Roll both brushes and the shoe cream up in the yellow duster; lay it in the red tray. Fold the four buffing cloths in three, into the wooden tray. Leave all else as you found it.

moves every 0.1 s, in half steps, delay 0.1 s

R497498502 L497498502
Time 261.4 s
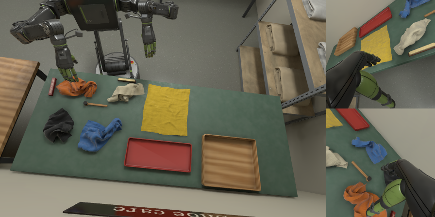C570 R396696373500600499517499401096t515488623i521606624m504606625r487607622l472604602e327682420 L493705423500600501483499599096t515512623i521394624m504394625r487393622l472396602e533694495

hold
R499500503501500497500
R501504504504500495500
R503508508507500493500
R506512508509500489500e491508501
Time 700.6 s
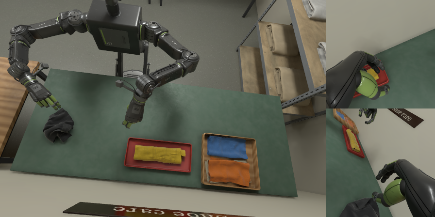C570 R373706326524584452572452451031t515524625i524570625m506570625r490540566l478539560e318693428 L472692304466594504512500599038t515480624i524427625m506427625r490460566l479461560e550667374

R471520508481476511500
R476520507480476509500
R478520508480476509500
R486522507482476510500
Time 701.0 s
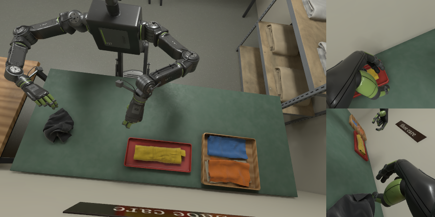C570 R366711327527578444583452472031t515524625i524570625m506570625r490540566l478539560e318697430 L472692304466594504512500599038t515480624i524427625m506427625r490460566l479461560e550667374

R493524505482476510500
R497524499482478510500
R499526496482480510500
R500524490484482509500
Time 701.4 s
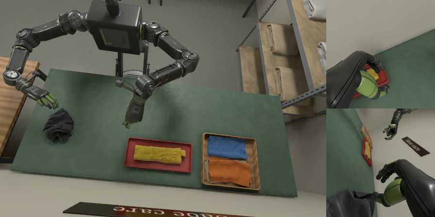C570 R364717327532573439589455494031t515524625i524570625m506570625r490540566l478539560e320701427 L472692304466594504512500599038t515480624i524427625m506427625r490460566l479461560e550667374

R499522488487484506500
R499518488489486505500e510508476
R502516489489488505500e510508476
R504514492492490506500
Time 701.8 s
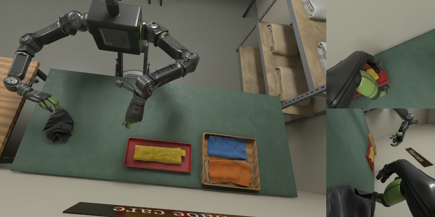C570 R364722324536568436591460509031t515524625i524570625m506570625r490540566l478539560e322704422 L472692304466594504512500599038t515480624i524427625m506427625r490460566l479461560e550667374

R502510496495492503500
R502502499
hold
R501498502
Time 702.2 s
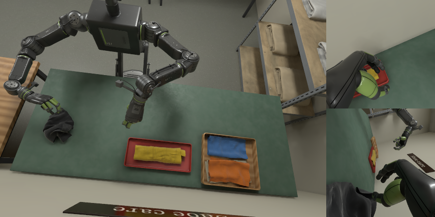C570 R364724322538566436591462514031t515524625i524570625m506570625r490540566l478539560e324706420 L472692304466594504512500599038t515480624i524427625m506427625r490460566l479461560e550667374

hold
R503498501498500501500
R509500492495502506500
R517502479491506511500
R523506470487508516500
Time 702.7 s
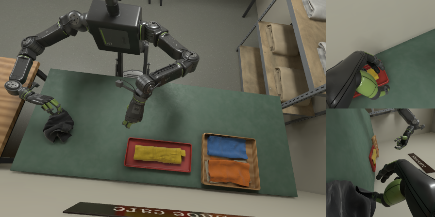C570 R365724320534566432593466514031t515524625i524570625m506570625r490540566l478539560e324706420 L472692304466594504512500599038t515480624i524427625m506427625r490460566l479461560e550667374

R526512467484510519500
R524516469484510519500
R523518470485510517500
R518516473487508516500
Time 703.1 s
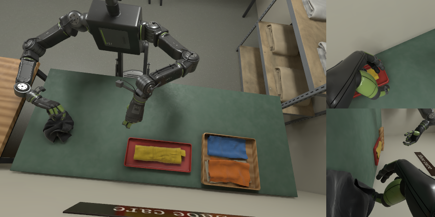C570 R370728312520561423598481510031t515524625i524570625m506570625r490540566l478539560e326707417 L472692304466594504512500599038t515480624i524427625m506427625r490460566l479461560e550667374

R515518480489506512500
R510516486491504508500
R508512490493504507500
hold
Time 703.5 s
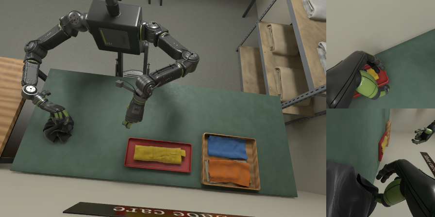C570 R372732307512557418599489507031t515524625i524570625m506570625r490540566l478539560e327709415 L472692304466594504512500599038t515480624i524427625m506427625r490460566l479461560e550667374

R501500502
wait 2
R501498502
hold
R504498502
R504498502
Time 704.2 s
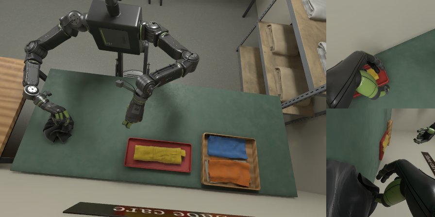C570 R372732307511556418599489506031t515524625i524570625m506570625r490540566l478539560e327709415 L472692304466594504512500599038t515480624i524427625m506427625r490460566l479461560e550667374

R503500501
hold
hold
hold
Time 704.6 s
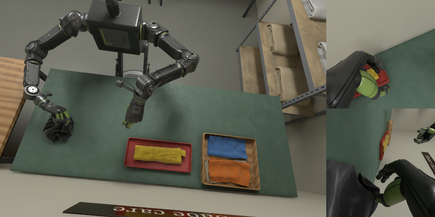C570 R372732307512556418599489507031t515524625i524570625m506570625r490540566l478539560e327709415 L472692304466594504512500599038t515480624i524427625m506427625r490460566l479461560e550667374

R506504501
R510512498
R512520496e506504491
R510522498
R508520497
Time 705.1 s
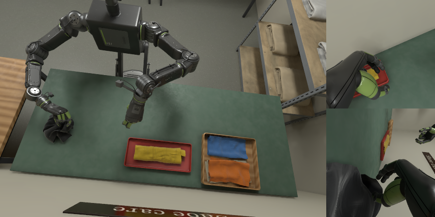C570 R374736306511556418599489507031t515524625i524570625m506570625r490540566l478539560e328711414 L472692304466594504512500599038t515480624i524427625m506427625r490460566l479461560e550667374

R507520500
R506512501
R503506501
R503502501
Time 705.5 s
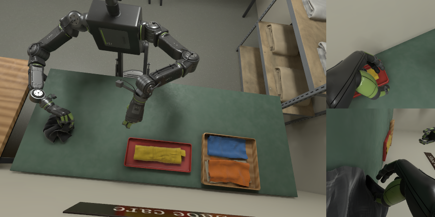C570 R375740306511556418599489507031t515524625i524570625m506570625r490540566l478539560e329713414 L472692304466594504512500599038t515480624i524427625m506427625r490460566l479461560e550667374

hold
hold
hold
hold
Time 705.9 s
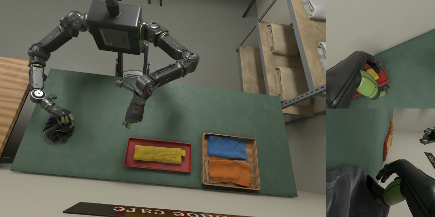C570 R376740305511556418599489506031t515524625i524570625m506570625r490540566l478539560e329713414 L472692304466594504512500599038t515480624i524427625m506427625r490460566l479461560e550667374

hold
Rt500502500i500499500m500498500
Rt500505500i500495500m500495500
Rt500505500m500495500
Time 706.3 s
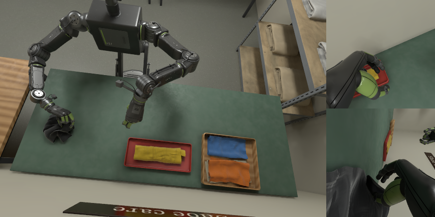C570 R376740305512556418599489507030t515525625i524570625m506569625r490540566l478539560e329713414 L472692304466594504512500599038t515480624i524427625m506427625r490460566l479461560e550667374

Rt500505500i500495500m500495500
Rt500505500i500495500m500495500
Rt500504500i500495500m500495500
Rt499505500i500495500m500494500
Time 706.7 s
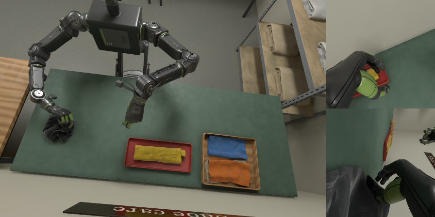C570 R376740305512556418599489507017t516531625i524563625m506563626r490540566l478539560e329713414 L472692304466594504512500599038t515480624i524427625m506427625r490460566l479461560e550667374

Rt499505500i500495500m500494500
Rt500505500i500495500m500494500
Rt500505500i500495500m500494500
Rt500505500i500495500m500494500
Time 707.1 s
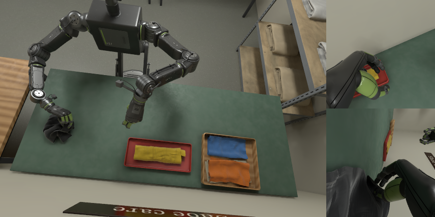C570 R376740305512556418599489507005t515537625i524557625m506555626r490540566l478539560e329713414 L472692304466594504512500599038t515480624i524427625m506427625r490460566l479461560e550667374

Rt500505500i500495500m500494500
Rt500506500i500494500m500494500
Rt500507499i500494499
Rt500507499i499494498m500495498
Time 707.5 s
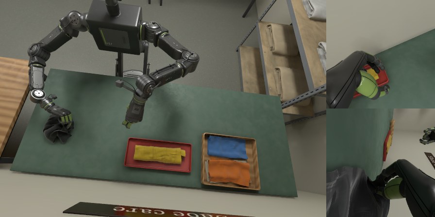C570 R376740305512556418599489507000t515539626i524552626m507551627r490540566l478539560e329713414 L472692304466594504512500599038t515480624i524427625m506427625r490460566l479461560e550667374

Rt502520492i497491496m499489493r500500499l501500499
Rt504535483i495485493m497482488r500500497l501500497
Rt505544474i493480490m496477485
Rt505543475m495479486r500500497
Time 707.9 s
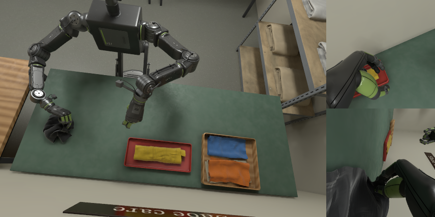C570 R376740305512556418599489507000t515540625i521550625m508550626r490540564l479539558e329713414 L472692304466594504512500599038t515480624i524427625m506427625r490460566l479461560e550667374

Rr500500497l501501497
hold
Rr500500497
Rr500500497l500500498
Rl500500498
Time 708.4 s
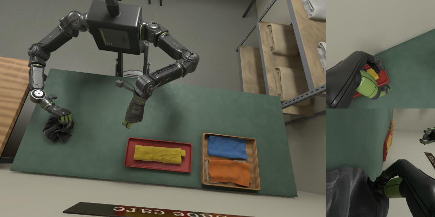C570 R376740305511556418599489506000t515541625i524549625m507549626r490540560l479540554e329713414 L472692304466594504512500599038t515480624i524427625m506427625r490460566l479461560e550667374

Rr500501497l500500498
Rl500501498 Lt500501500i500498500m500499500
R501486502503502498500 L502498503499500503500t500504500i500495500m500496500
R499468503505506494500r499501499 L502498506501500504500
